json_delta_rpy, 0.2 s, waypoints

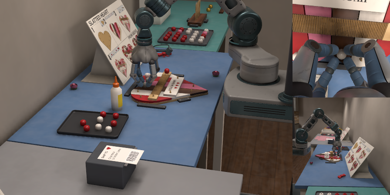R 500 -6 42, 0 0 -100, 62 78 0, 22, tips 0 -21 156, 20 0 156, 0 20 157, -20 0 156. Base. Camera 2 1707 783, 25 -87 -41, -96 -27 -1

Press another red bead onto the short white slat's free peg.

{"arm": {"position": {"x": 11.8, "y": 7.6, "z": 18.9}, "rotation": {"roll": 0.0, "pitch": 0.0, "yaw": 0.5}, "grip": 0.22, "thumb": {"thumb_x": 0.0, "thumb_y": -7.0, "thumb_z": 1.0}, "index": {"index_x": 7.0, "index_y": 0.0, "index_z": 1.0}, "middle": {"middle_x": 0.0, "middle_y": 8.0, "middle_z": 0.0}, "ring": {"ring_x": -7.0, "ring_y": 0.0, "ring_z": 1.0}}, "base": {"forward": 0.1, "left": 0.0, "turn_left": 0.0}}
